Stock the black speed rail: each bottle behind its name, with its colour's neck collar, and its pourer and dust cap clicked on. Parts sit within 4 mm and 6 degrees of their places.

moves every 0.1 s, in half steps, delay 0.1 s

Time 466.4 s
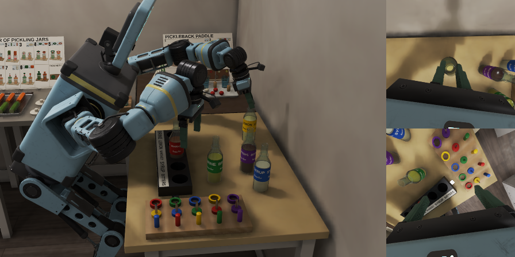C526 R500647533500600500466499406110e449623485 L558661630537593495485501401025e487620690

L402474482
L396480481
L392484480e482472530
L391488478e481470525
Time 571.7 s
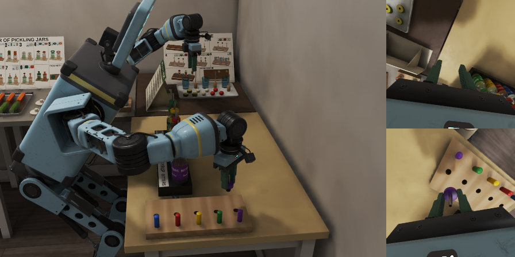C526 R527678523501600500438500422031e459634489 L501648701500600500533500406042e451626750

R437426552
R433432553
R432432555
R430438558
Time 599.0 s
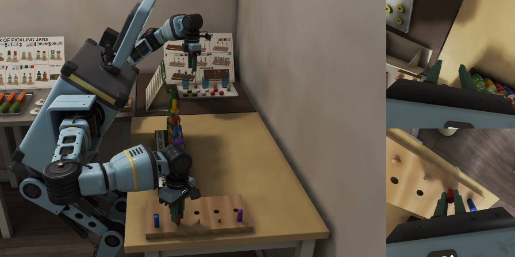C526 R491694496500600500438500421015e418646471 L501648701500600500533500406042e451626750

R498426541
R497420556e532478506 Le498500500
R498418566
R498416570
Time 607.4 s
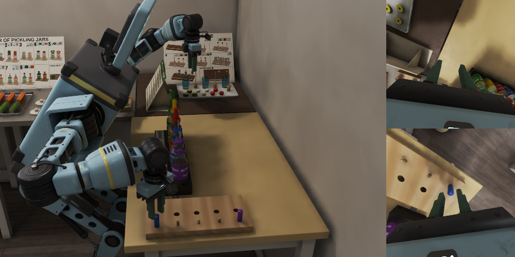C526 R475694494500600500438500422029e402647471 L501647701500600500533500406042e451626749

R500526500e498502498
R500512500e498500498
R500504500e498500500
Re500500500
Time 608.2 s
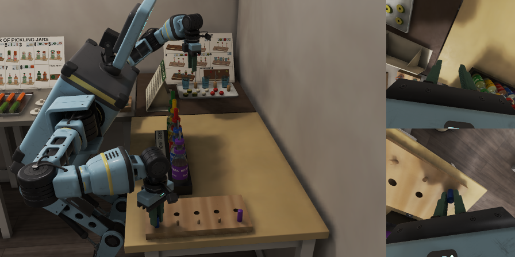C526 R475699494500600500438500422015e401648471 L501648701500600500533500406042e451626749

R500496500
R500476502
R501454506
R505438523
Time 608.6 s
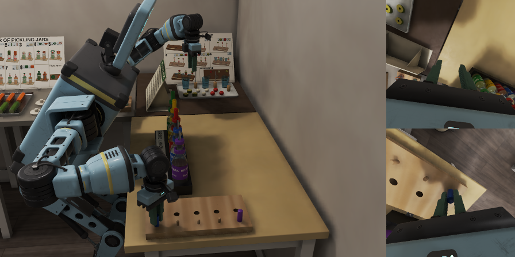C526 R475695494500600500438500422015e402647471 L501648701500600500533500406042e451626749

R509428543
R511422561
R513422571
R514426577
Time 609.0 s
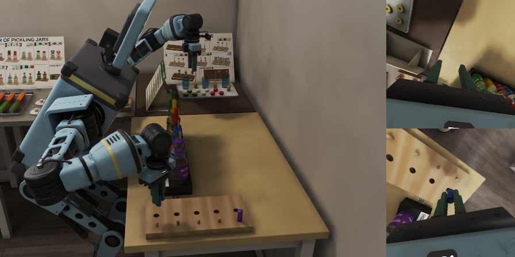C526 R477679504500600500438500422015e413645471 L501648701500600500533500406042e451626749

R513430581e574466511
R513430583e577458516
R516434585e580458522
R516438587e582454530
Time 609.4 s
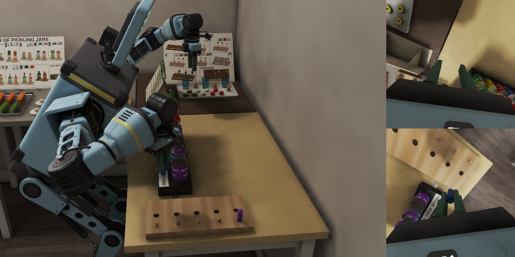C526 R479663522500600500438500422015e430636474 L501648701500600500533500406042e450626750

R517440590
R515444593
R515448593
R516452597e570444559
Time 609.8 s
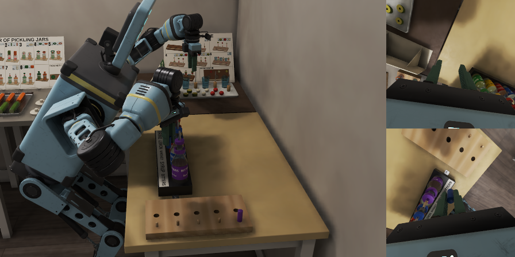C526 R483650542500600500438500422015e448625484 L501648701500600500533500406042e450626750

R517458599
R516468595
R515482589
R512498575
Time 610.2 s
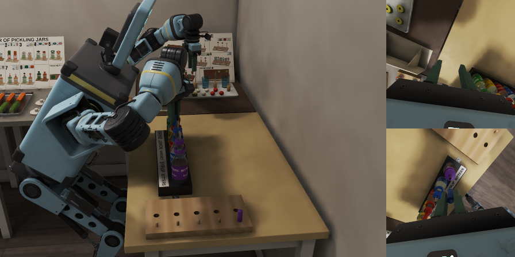C526 R487642563500600500438500422015e462615499 L501648701500600500533500406042e451626750

R510510559
R507510531
R502504510
hold
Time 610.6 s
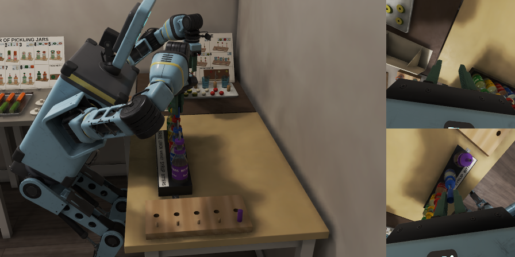C526 R488643574500600500438500422015e467614505 L501648701500600500533500406042e451626750

hold
R500510498e495498495
R500518498
R498520498
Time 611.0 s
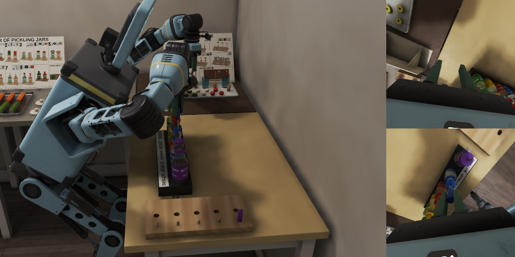C526 R488645574500600500438500422015e466614504 L501648701500600500533500406042e451626750

R498524500
R500528500
R500532500
R500532500
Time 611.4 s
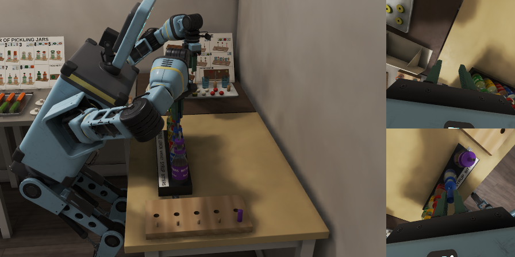C526 R488650574500600500438500422015e467617503 L501648701500600500533500406042e451626750

R500528500
R500524500
R500522500
R500522498
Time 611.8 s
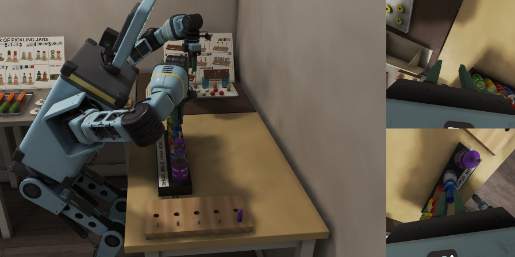C526 R488655574500600500438500422015e467619502 L500647701500600500533500406042e451626750

hold
R500514498
R500506498
R500504498
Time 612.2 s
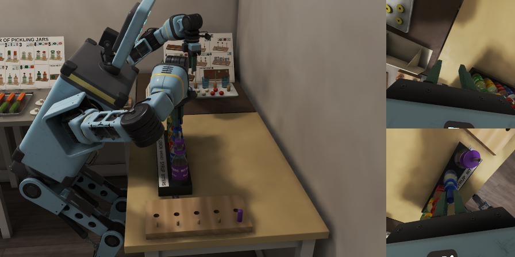C526 R488655574500600501438501422015e467620502 L501648701500600500533500406042e451626750

hold
hold
R500500500500500500500
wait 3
R500500500500500500514
hold
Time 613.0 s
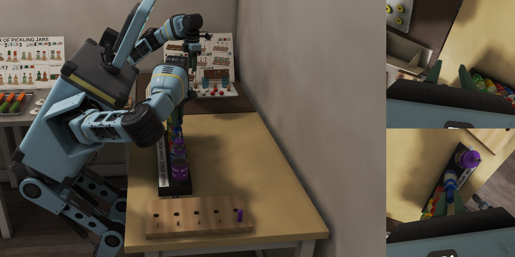C526 R488655574500600501438501422015e467620502 L501648701500600500533500406042e451626750

hold
hold
R500490498
R502464498
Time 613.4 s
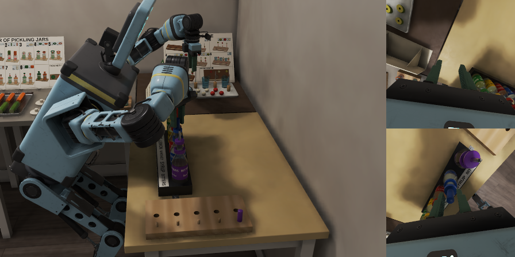C526 R488655574500600501437501422029e467619502 L501648701500600500533500406042e451626750

R507442492
R518442478498500500500
R529454461
R539476445
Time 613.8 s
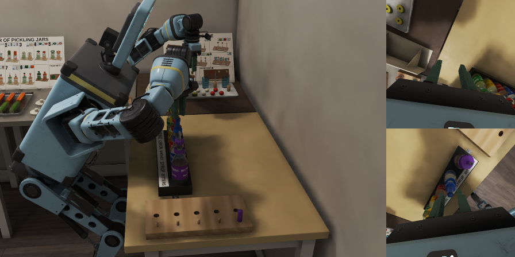C526 R491643570500600500438500422029e466616502 L501648701500600500533500406042e451626750

R548496435e482512475
R552514426e479518470
R555528421
R557542421e482528471
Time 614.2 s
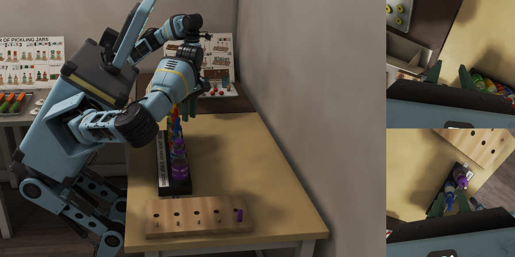C526 R501643555500600500437500422029e462621496 L501647701500600500533500406042e450626750

R557550421e478522472
R555552421e481522475
R553556423e488528480
R554560425e493530485
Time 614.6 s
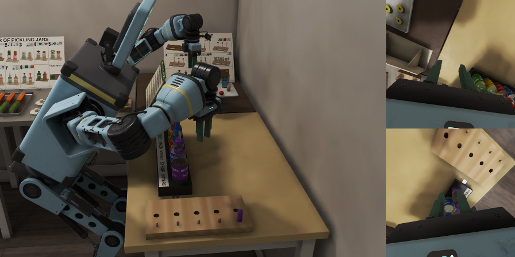C526 R513654538499600500437500422029e458626491 L501647701500600500533500406042e450626750

R552562428e498528490
R553566430e498528492
R551566430500498498500
R551566430
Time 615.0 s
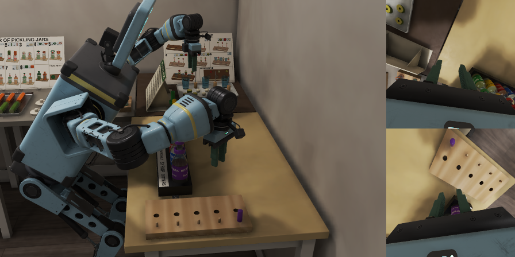C526 R525668522499600500438500422029e458632489 L501648701500600500533500406042e451626750

R549566432
R548564437
R543558444
R536546456
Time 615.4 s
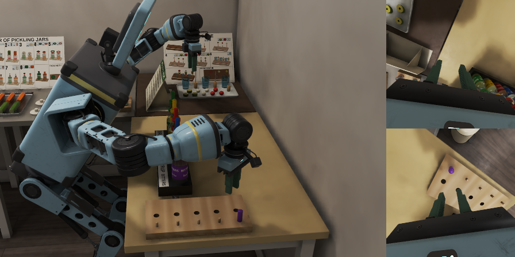C526 R535682507499600500438500421029e462638491 L501648701500600500533500406042e451626750

R524532468
R513516485
hold
hold
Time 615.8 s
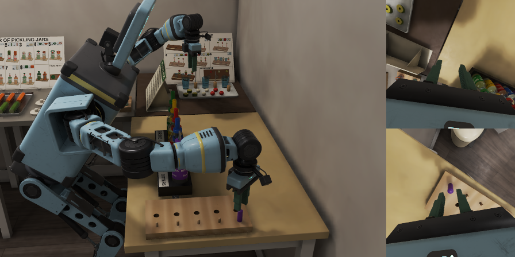C526 R540688501500600500438500421029e464640492 L501648701500600500533500406042e451626750

hold
hold
R500522502
R498542500
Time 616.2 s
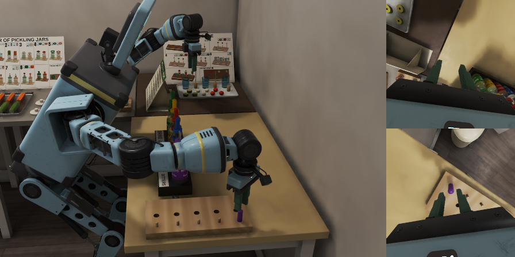C526 R540688501500600500438500421029e463640492 L501648701500600500533500406042e451626750

R498548498
R500540498
R500526500
R500512500
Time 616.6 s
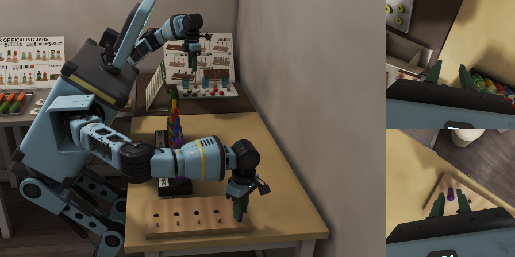C526 R539698501500600500438500421029e463644492 L501648701500600500533500406042e451626750

R500504500
hold
R498500500500500500471
hold
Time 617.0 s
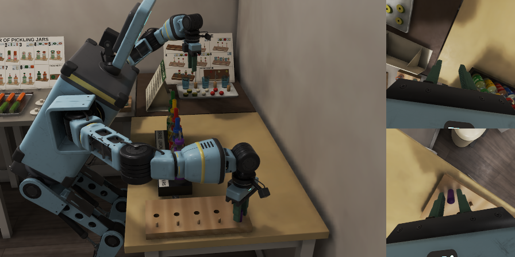C526 R539699501500600500438500421029e463644492 L501648701500600500533500406042e451626750

hold
hold
hold
hold
R500486500
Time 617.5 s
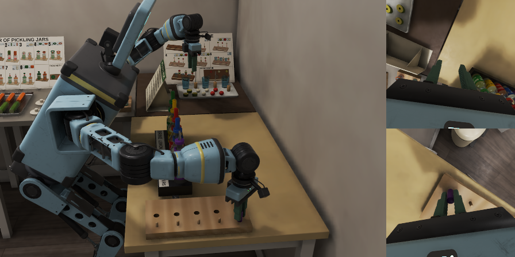C526 R539699501500600500438500421015e463644492 L501648701500600500533500406042e451626750

R500460502
R490436512e495468497
R473422528
R462416541
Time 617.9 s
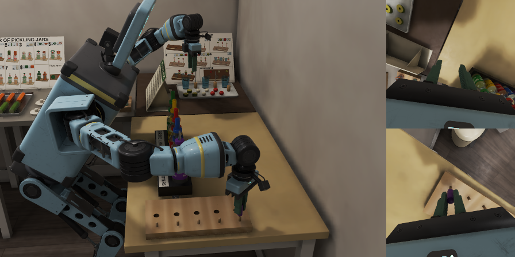C526 R538689503500600500438500421015e461638490 L501648701500600500533500406042e451626750

R453418551
R448422556
R447424558
R445426559
